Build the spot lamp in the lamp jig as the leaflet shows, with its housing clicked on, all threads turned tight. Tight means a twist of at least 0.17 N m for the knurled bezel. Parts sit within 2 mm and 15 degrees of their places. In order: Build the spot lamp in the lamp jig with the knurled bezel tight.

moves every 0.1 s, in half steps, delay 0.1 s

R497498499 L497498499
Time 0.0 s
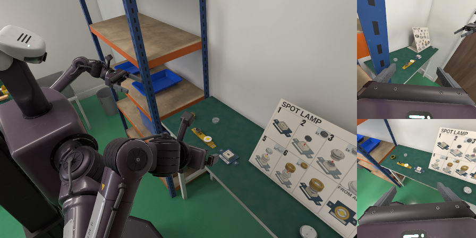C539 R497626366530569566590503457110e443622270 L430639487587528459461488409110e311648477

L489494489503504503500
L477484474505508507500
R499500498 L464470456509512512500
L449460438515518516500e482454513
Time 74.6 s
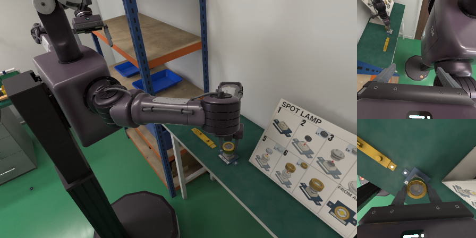C539 R531692427501600500595500468051e513591363 L403588482528580446420488441110e324581530

R497500499501608502500
R497500499500610500500
R497500499500610500500e503506501
R497500499501608502500
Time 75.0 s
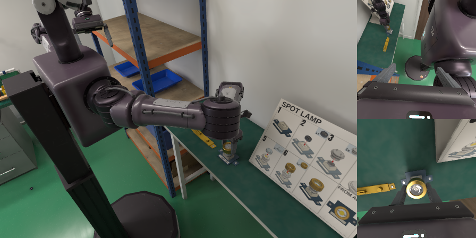C539 R531692427501600500541500409051e513594362 L403588482528580446420488441110e324581530

R496500500501608502500
R496500500500608500500
R496500500500608500500
R497500499501610502500e501506504
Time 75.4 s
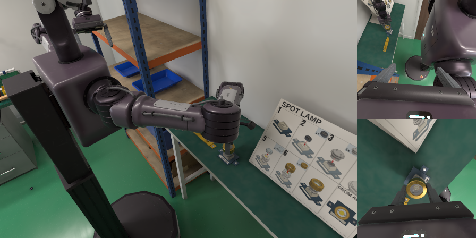C539 R531692427501600500460500408051e513596361 L403588482528580446420488441110e324581530

R497500499501608502500
R496500501501608502500
R496500501501608502500
R496502501501608502500e501504502
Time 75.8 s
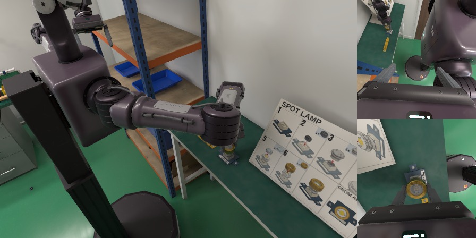C539 R531692427501600500405501468051e512598361 L403588482528580446420488441110e324581530

R496502501503608501500
R496502501500610500500
R496502501501610502500
R496502501503608501500
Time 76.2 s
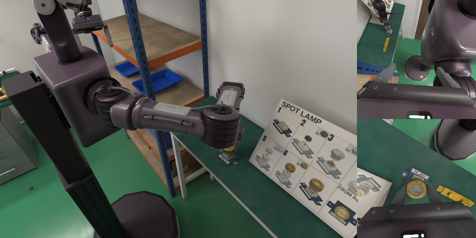C539 R531692427501600499413501549051e512599361 L403588482528580446420488441110e324581530

R496502501503608501500e500504500
R498502501503608501500
R498502501503584501500
R498502501502540499500
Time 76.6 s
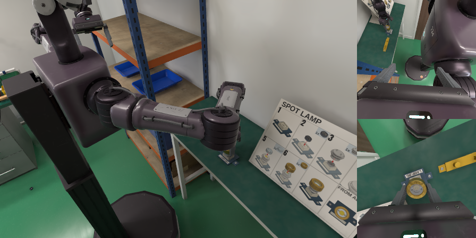C539 R531692427500600500478501598051e512601360 L403588482528580446420488441110e324581530

hold
hold
R498502501501498502510
hold
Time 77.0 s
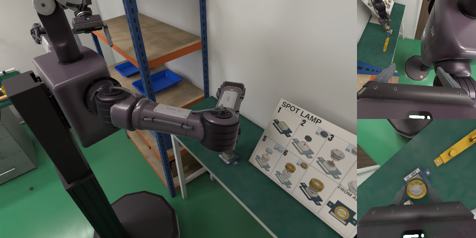C539 R531692427501600499496501600051e512601360 L403588482528580446420488441110e324581530

hold
R498500501502500499500
R499498498502492499500
R499498498502454499500
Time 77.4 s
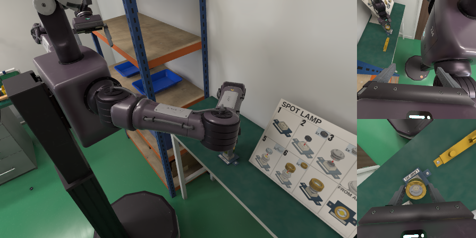C539 R530693428500600500495500600061e512602360 L403588482528580446420488441110e324581530

R497498499500412500500
R497498499500394500500
R500498500500392500500e503488507
R499498498499392498500
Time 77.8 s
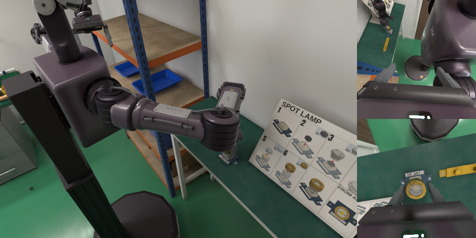C539 R530693427500600500443500582061e512601360 L403588482528580446420488441110e324581530

R498498501499392498500
R497500499500392500500
R499498498500392500500e503490507
R499498498500392500500
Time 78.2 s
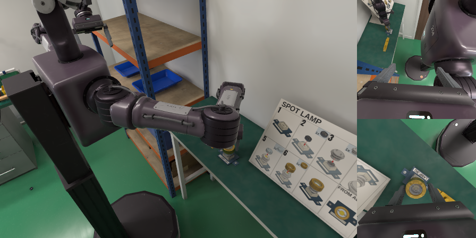C539 R530693428500600500401500513061e512599361 L403588482528580446420488441110e324581530

R498498501500392500500
R497498499500392500500
R497498499500390500500e505488507
R499498498499390498500
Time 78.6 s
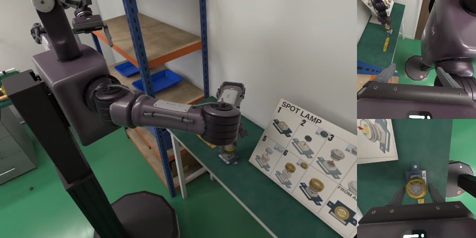C539 R530693428500600500423500436061e513597361 L403588482528580446420488441110e324580530

R499496498499392498500
R499498498500392500500
R497500499500392500500e503488507
R497498499500392500500
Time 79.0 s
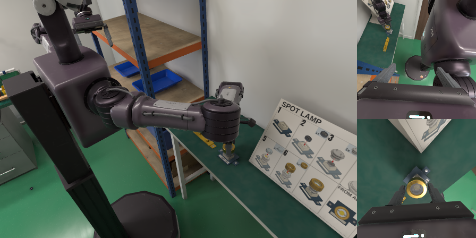C539 R530692427500600500497500400061e513595362 L403588482528580446420488441110e324581530

R498498501500392500500
R499500498500392500500
R499500498500392500500e502484506
R499498498500392500500
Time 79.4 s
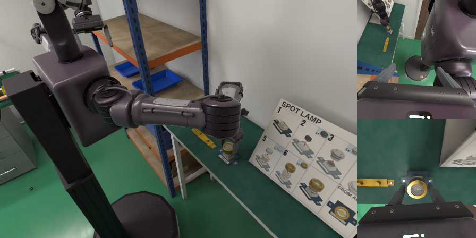C539 R530692428500600500572500430061e513593363 L403588482528580446420488441110e324581530

R500496500500400500500
R497498499500438500500
R497500499500478500500
hold
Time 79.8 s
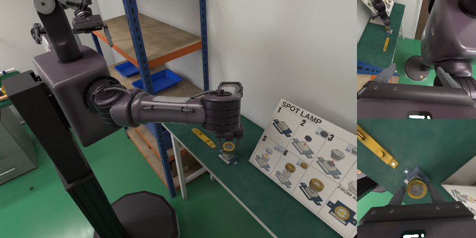C539 R530692427500600500600500491061e513590363 L403588482528580446420488441110e324581530

R497498499500502500493
hold
hold
hold
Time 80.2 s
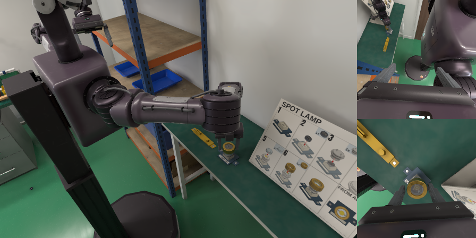C539 R530692427500600500600500492061e513590364 L403588482528580446420488441110e324581530

R499500498500500500493
hold
R497500499500500500493
hold
R497500499500506500493
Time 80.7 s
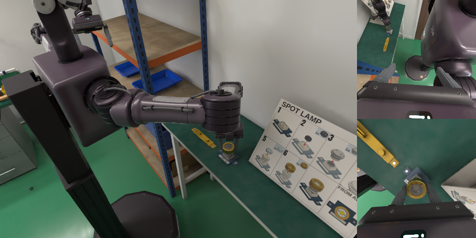C539 R530692427500600500600500492051e513590364 L403588482528580446420488441110e324581530

R497500499500544500500
R497500499502586499500
R497500499502606499500
R497500499501608502500e500508500
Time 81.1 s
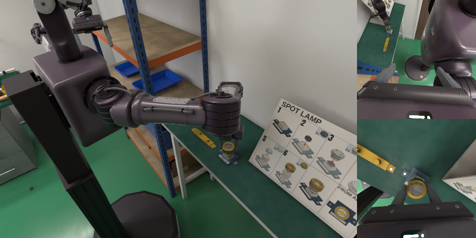C539 R531692427501600500591499459051e513592363 L403588482528580446420488441110e324581530

R497500499501608502500
R497500499500608500500
R497500499500608500500
R497500499501608502500e501508502
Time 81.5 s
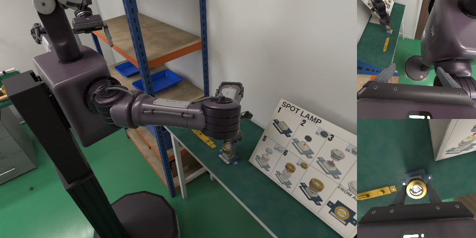C539 R531692427501600500532500405051e513594362 L403588482528580446420488441110e324581530

R496500500501606502500
R496500500501608502500
R496500500501608502500
R496502500501608502500e501508502
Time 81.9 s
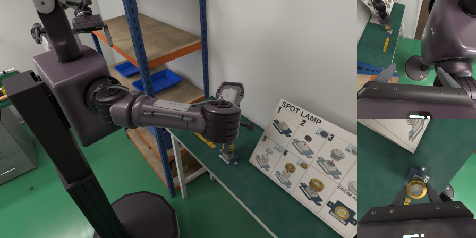C539 R531692427500600500452500412051e513596361 L403588482528580446420488441110e324581530

R496502500500608500500
R496502500500606500500
R497502499501608502500
R497502499501608502500e501502502
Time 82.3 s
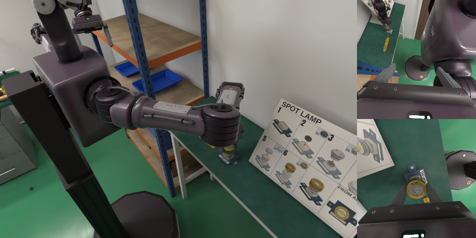C539 R531692427501600500403501476051e512598361 L403588482528580446420488441110e324581530

R496502500501608502500
R496502501501608502500
R496502501501606502500
R496502501503606501500
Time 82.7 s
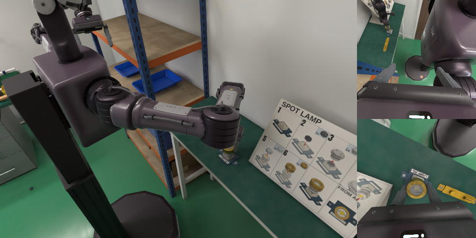C539 R531692427501600499417501555051e512599361 L403588482528580446420488441110e324581530

R496502501503608501500
R496502501503602501500e499502498
R498502501503562501500
R498500501501522502500
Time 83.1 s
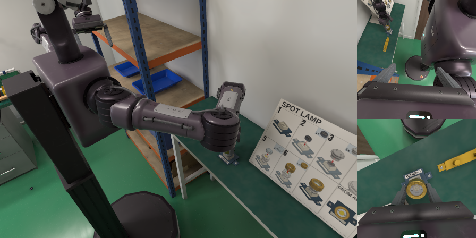C539 R530693427501600500481500598051e512601360 L403588482528580446420488441110e324581530

hold
hold
R498500501502470499500
R498500501502444499500
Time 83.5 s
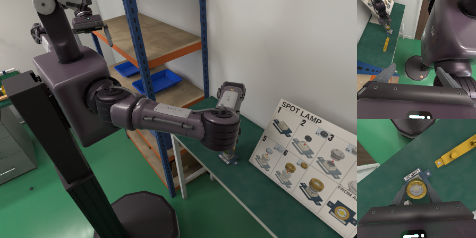C539 R530693427500600499490501600050e512601360 L403588482528580446420488441110e324581530

R498500501500454500500
R498500501500478500516
hold
R498500501501498502500
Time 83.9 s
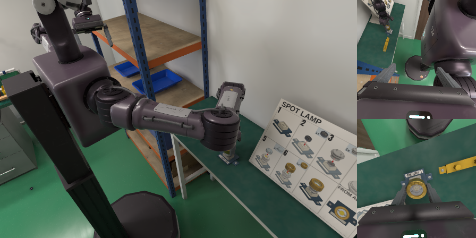C539 R531693427501600500461501592050e512601360 L403588482528580446420488441110e324581530

hold
hold
hold
R499494496
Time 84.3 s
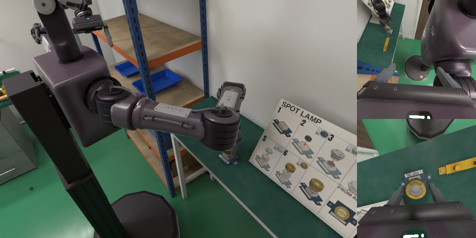C539 R530693428500600500460500592066e512601361 L403588482528580446420488441110e324581530

R499474496
R497450499501500497500e500474494
R485434495506500487500e490464467
R472426487512500474500
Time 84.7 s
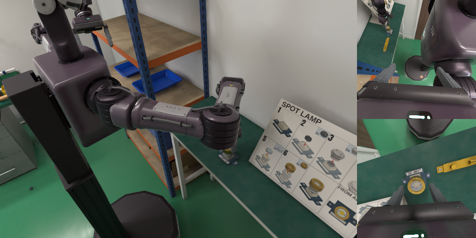C539 R530685427502600501460500592066e512598359 L403588482528580446420488441110e324581530

R455428477515500471500
R444432472515500471500
R450446476515500471500
R465458486513500472500
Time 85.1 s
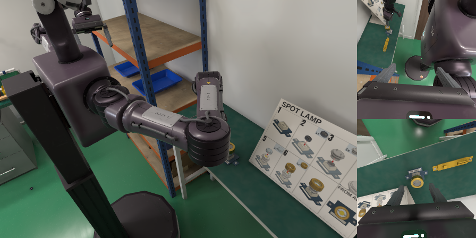C539 R520670422524596512460499592066e504594344 L403588481528580446420489442110e324581530

R483478494506500483500
R496494500
hold
hold
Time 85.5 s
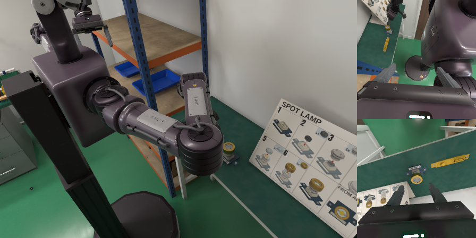C539 R517666421534593516460499592066e500594338 L403588482528580446420488441110e324580530

hold
hold
hold
R499500496
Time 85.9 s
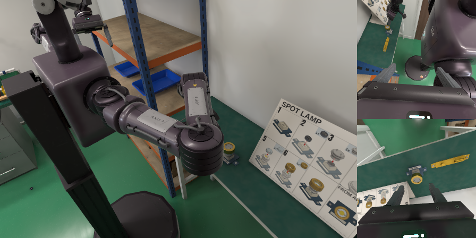C539 R517666421534593516460499592066e500594338 L403588482528580446420488441110e324580530

hold
hold
hold
hold
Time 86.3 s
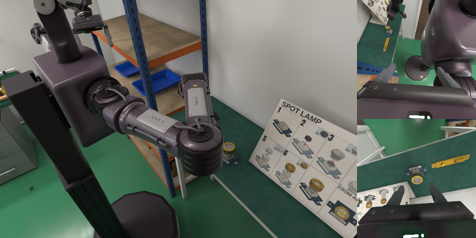C539 R517666421534593516460499592066e500594338 L403588482528580446420488441110e324580530

hold
hold
hold
hold
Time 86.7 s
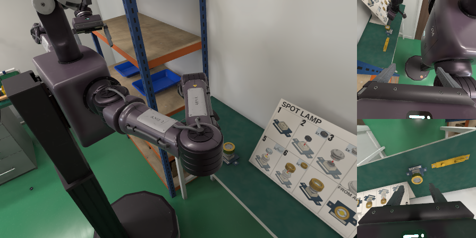C539 R517666421534593516460499592066e500594338 L403588482528580446420488441110e324580530

hold
hold
hold
hold
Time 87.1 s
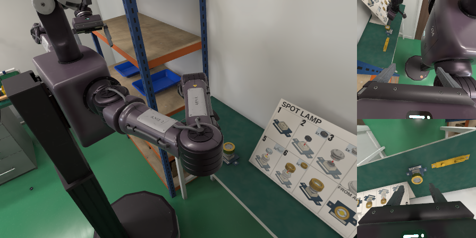C539 R517666421534593516460499592066e500594338 L403588482528580446420488441110e324580530

done
